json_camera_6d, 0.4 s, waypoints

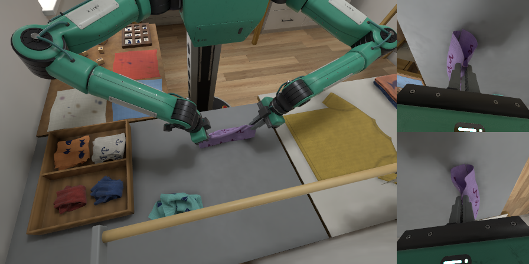R 29 14 730, 36 32 87, -23 -88 42, 2. L 225 -26 759, -46 48 75, 24 88 -42, 9. Base. Camera 719, 3 -52 -85
{"right": {"position": [0.029, 0.014, 0.730], "rotation": [-0.904, 0.353, 0.241, -0.231, -0.878, 0.420], "gripper": 0.002}, "left": {"position": [0.225, -0.026, 0.759], "rotation": [0.854, 0.014, 0.520, 0.240, 0.877, -0.417], "gripper": 0.009}, "base": [0.000, 0.000, 0.000]}

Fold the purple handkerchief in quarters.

{"right": {"position": [0.034, 0.048, 0.735], "rotation": [-0.912, 0.329, 0.247, -0.227, -0.903, 0.364], "gripper": 0.000}, "left": {"position": [0.230, 0.008, 0.765], "rotation": [0.848, -0.015, 0.529, 0.238, 0.904, -0.355], "gripper": 0.001}, "base": [0.000, 0.000, 0.000]}
